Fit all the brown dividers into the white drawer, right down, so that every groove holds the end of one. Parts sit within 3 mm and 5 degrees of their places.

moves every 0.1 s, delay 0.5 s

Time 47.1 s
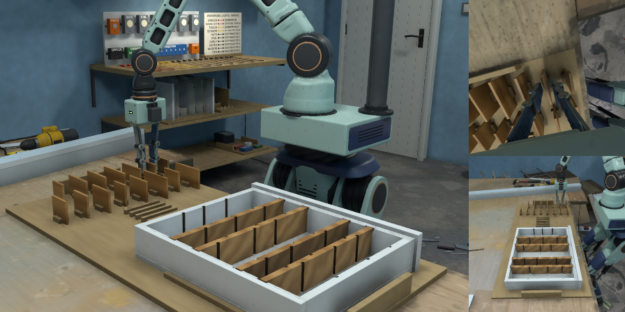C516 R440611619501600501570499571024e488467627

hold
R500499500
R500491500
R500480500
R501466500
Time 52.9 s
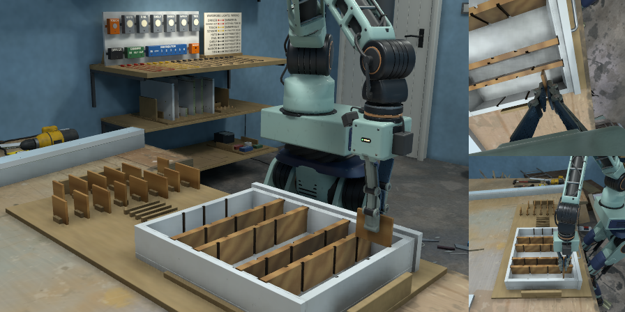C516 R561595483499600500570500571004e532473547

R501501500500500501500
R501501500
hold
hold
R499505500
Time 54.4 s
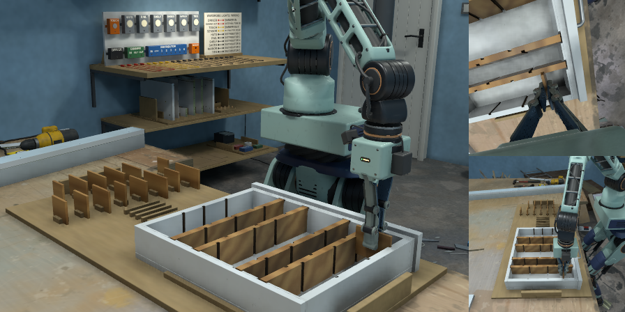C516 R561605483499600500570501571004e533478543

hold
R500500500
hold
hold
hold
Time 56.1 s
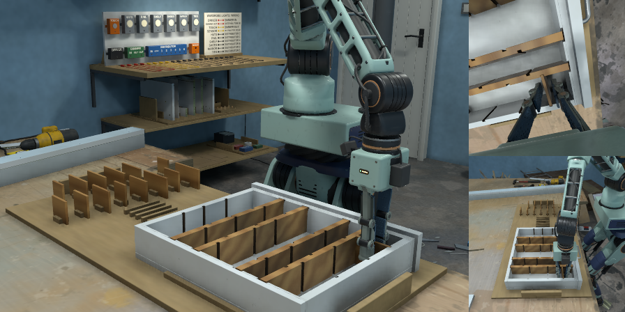C516 R561608483499600500570501571024e533479542

R463489530
R455497537
R450500542
R449500542
R448500543
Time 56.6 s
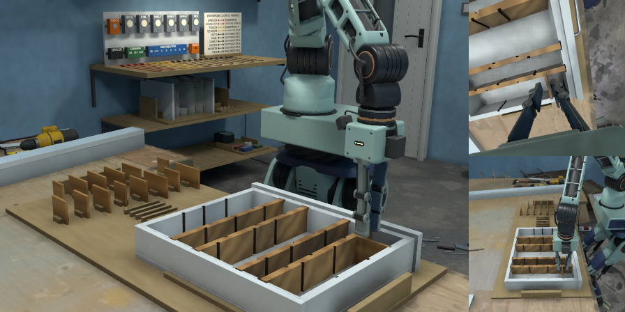C516 R555595488499600500570501571024e530469551

R448500543
R448500543
R447500543
R448500542
R448500542
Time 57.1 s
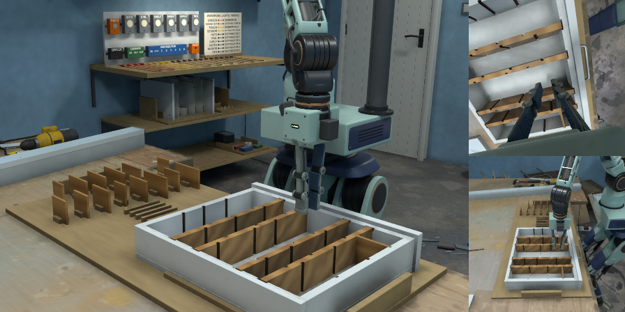C516 R529594510499600500570501571024e520459569

R448500543
R448500544
R447500544
R447500543
R447500543
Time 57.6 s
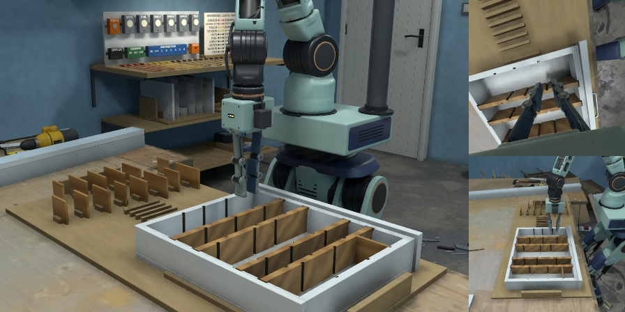C516 R503594531500600500570500571024e513455583

R447500544e481507528
R448500543e481509527
R449501542
R452503539
R460507533
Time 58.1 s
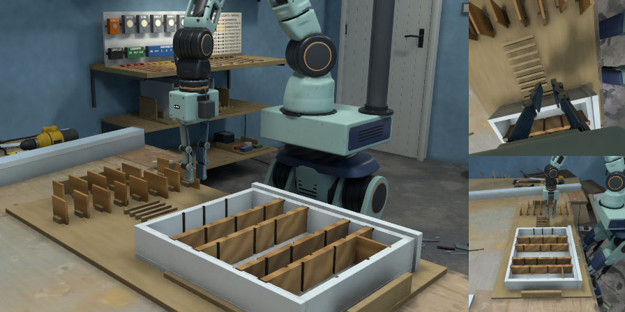C516 R471594556500600500570500571024e504455601

R470511525
R482512515
R491511508
R497506502
R499503500
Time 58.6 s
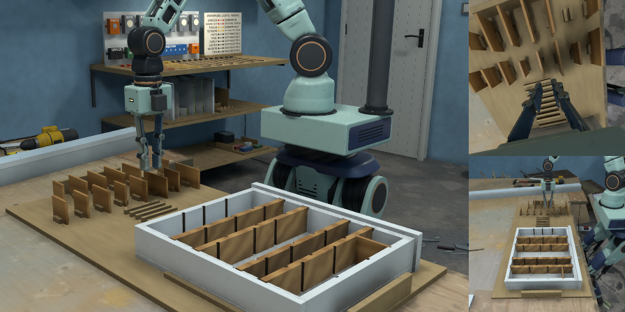C516 R445595578501600500570499571024e493461614

R500501499
hold
hold
hold
hold
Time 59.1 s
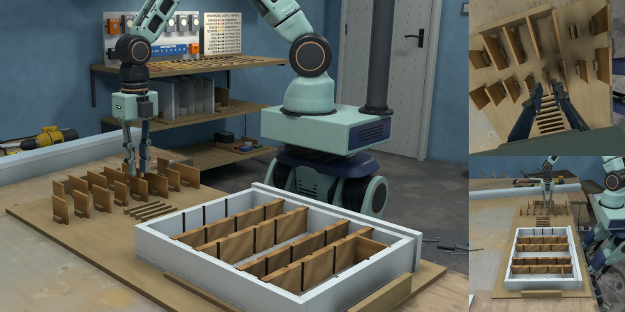C516 R440600582500600500570500571024e489465616

R500507500500499499500
R501513500
R500518500
R500519500
R500517500
R500512500
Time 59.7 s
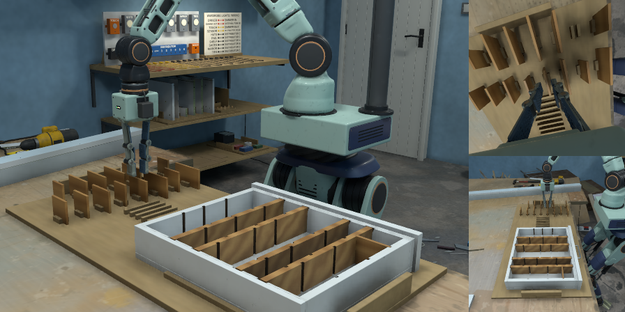C516 R440601582500600501570499571024e488466616

R500506500
R500503500500500500476
R500501500
hold
hold
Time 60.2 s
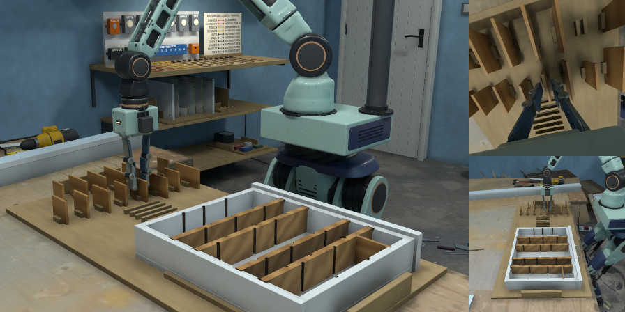C516 R440610582501600501570499572024e483470614

hold
hold
R500498500
R500490500
R500479500
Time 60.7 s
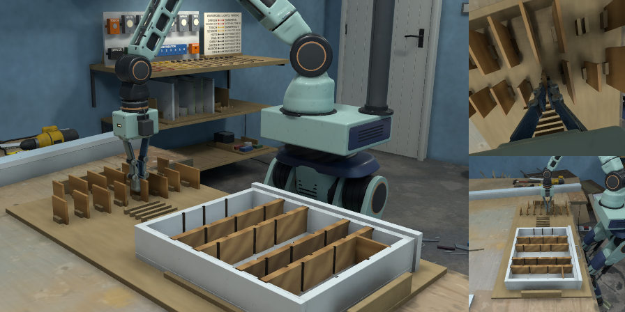C516 R440611582501600501570499572005e482471614

R501466500
R502457499
R509457491
R517462482
R529475470
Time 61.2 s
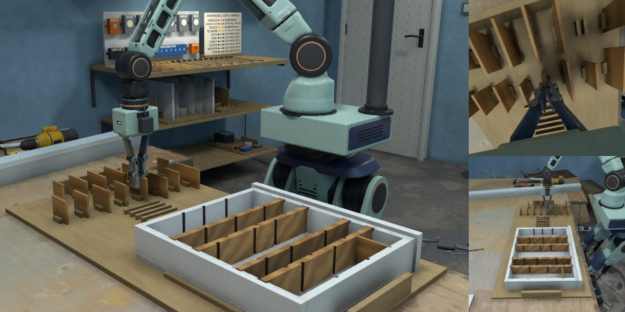C516 R440606582500600501570499572004e485468615

R537487461
R542495456
R545499453
R547500452
R547500452
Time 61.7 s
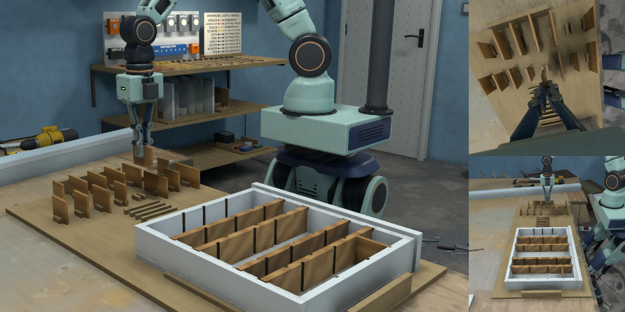C516 R448586575500600500570500572004e499457613

R546500452
R547501451
R546501452
R547500452
R545499453
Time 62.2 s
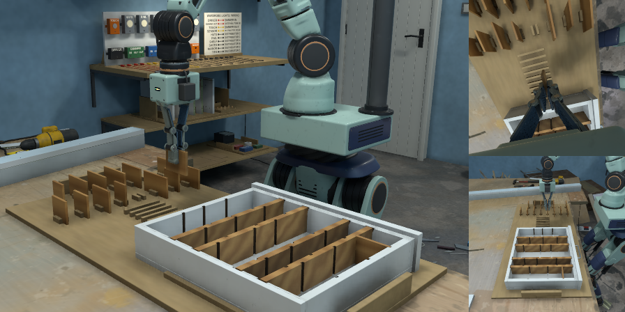C516 R472585550500600501570499572004e507453601

R546500452e502509471
R546500452e503511469
R546500452e506512467
R547500452499500500500e508513465
R546500452
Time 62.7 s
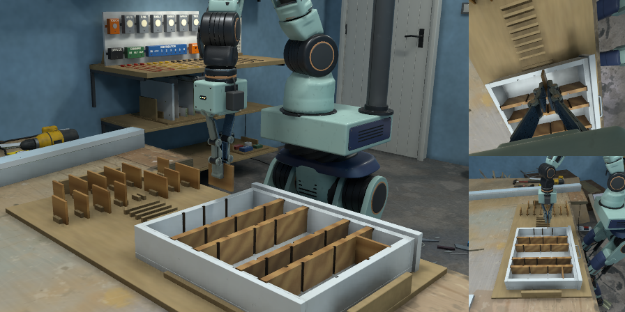C516 R497585524500600501570499572004e511455586

R546500452
R546500453
R544500455
R541500458
R533502466
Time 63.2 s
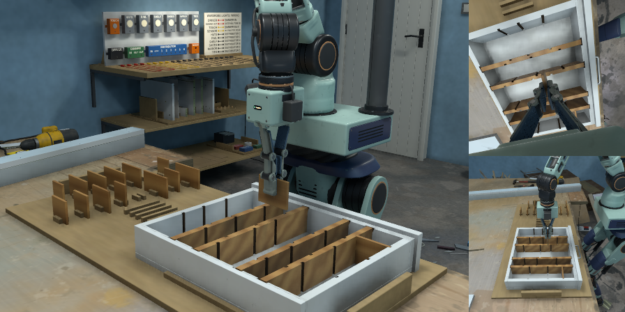C516 R523585498499600501570500572004e515462567

R524503475
R514505485
R506505493
R502504498
R500502500
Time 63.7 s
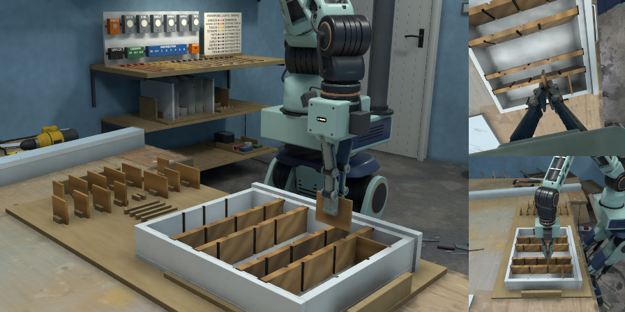C516 R545585475499600501570500572004e524474549

R500501500
hold
R500500500
hold
hold
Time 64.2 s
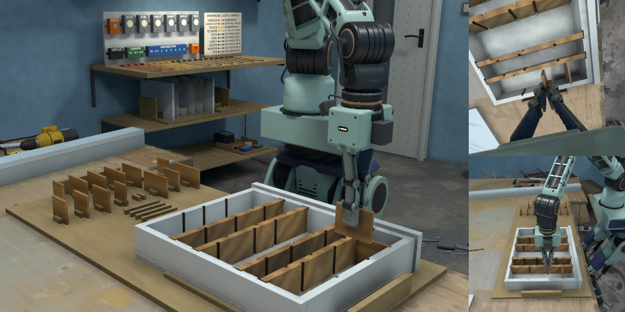C516 R549587471499600500570500572004e526477545

R499508500
R499515501
R499515501
R500511500
R500507500
R500504500
R501502500500501500500
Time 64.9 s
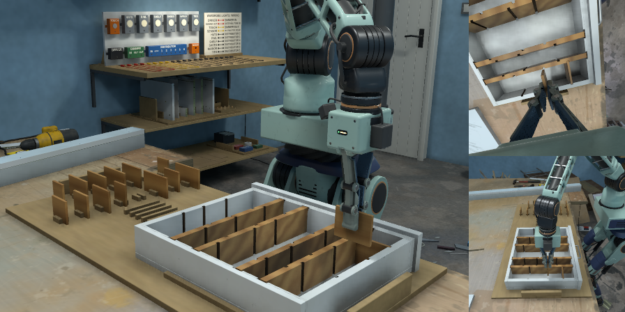C516 R549591471500600500570500572004e526478544

hold
R500501499
hold
R499501500
R500501502
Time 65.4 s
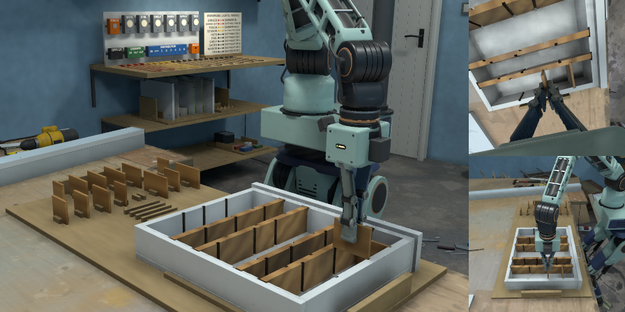C516 R549594471499600500570500571004e526480543

R500501501
R499500499
hold
R501501500
hold
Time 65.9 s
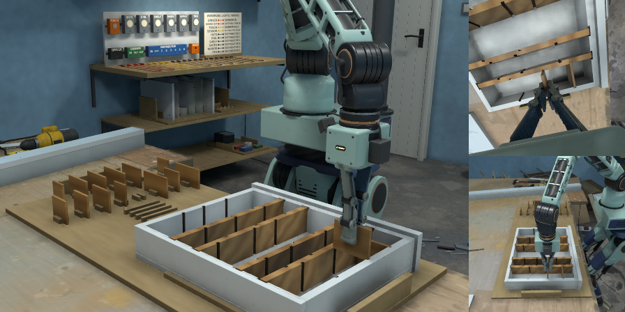C516 R549595471500600500570500571004e526480543

hold
hold
R500505500
R500510500
R500516500
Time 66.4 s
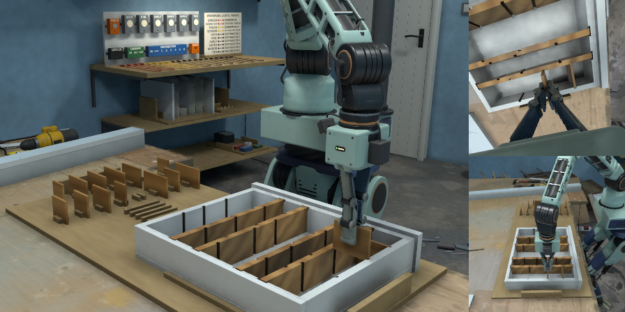C516 R549595471500600500570500571004e526480542

R500519500
R500520500
R500518500
R500513500
R500509500
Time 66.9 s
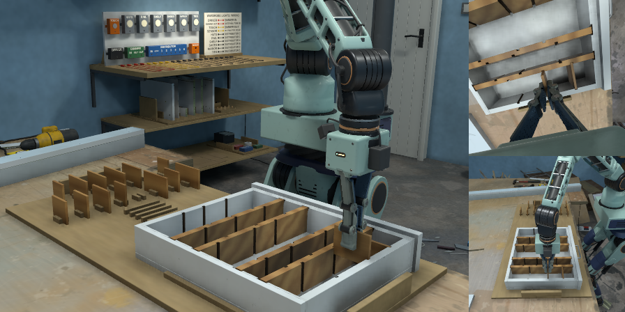C516 R549598471500600500570500571004e526481542

R500506500
R500503500
hold
hold
R500500500
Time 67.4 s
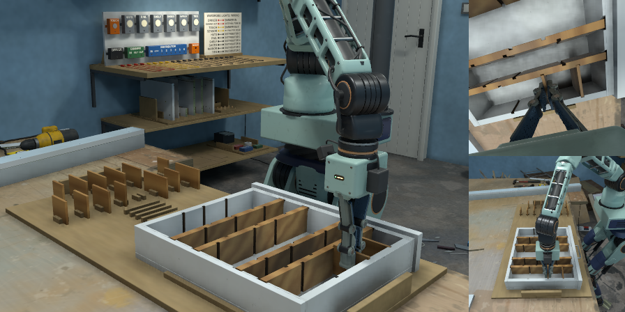C516 R549608471499600500570500571004e526486538

hold
hold
hold
R500500500500500500518
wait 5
R500497500
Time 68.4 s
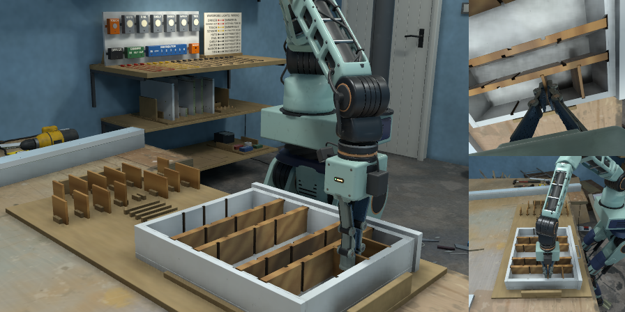C516 R549608471499600500570500571009e527486538

R500489500
R498480501
R495471504
R487470509
R474479519
R461490528
